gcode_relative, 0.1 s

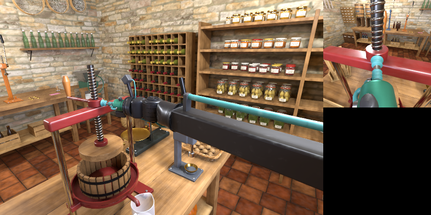R 998 842 1219, 47 88 2, 85 -46 25, 40. Camera 356 717 1403, 94 -12 -32, -14 -99 -2

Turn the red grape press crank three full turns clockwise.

G91 G1 X1.0 Y2.3 Z0.2 A0.0 B0.0 C1.4 S40.0
